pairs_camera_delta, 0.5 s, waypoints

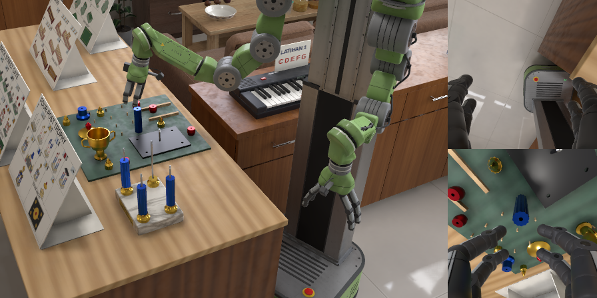R -331 -184 2044, -26 77 58, -11 57 -81, 40, tips 18 -28 147, 18 28 147, -18 28 146, -18 -27 147. L 302 175 1589, -4 81 58, -78 -39 49, 126, tips 18 74 147, 18 -74 147, -18 -74 147, -18 74 147. Base. Camera 1956, 4 -82 -58

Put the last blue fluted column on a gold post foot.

R: position x=-3 y=+40 z=+30 grip=-4 thumb thumb_x=+0 thumb_y=+3 thumb_z=+0 index index_x=+0 index_y=-1 index_z=+0 middle middle_x=+0 middle_y=-1 middle_z=+0 ring ring_x=+0 ring_y=+1 ring_z=+0 | L: position x=+0 y=+0 z=+0 rotation rx=+0.0 ry=+0.0 rz=+0.1 | base forward=+0 left=+0 turn_left=+0.0
